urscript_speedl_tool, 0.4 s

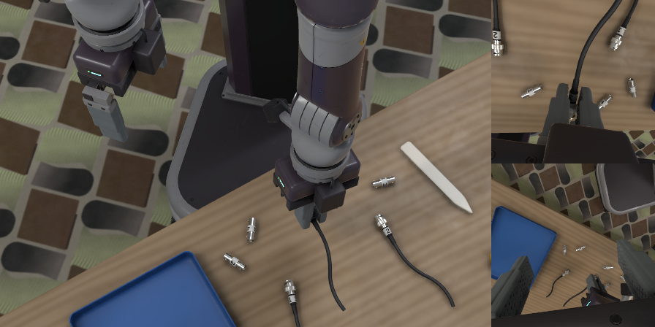R -165 777 492, 0 100 0, 37 0 93, 94. L 36 999 437, -6 99 -11, -91 -10 -40, 13. Camera 1079, -4 89 46, 100 5 0

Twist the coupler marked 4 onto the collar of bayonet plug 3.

speedl(in_tool([-0.001, -0.001, 0.001, -0.01, 0.00, -1.48]), a=5) # right
rq_move(0) # right
speedl(in_tool([0.051, 0.000, -0.113, -0.64, 0.03, 0.10]), a=5) # left
rq_move(254) # left
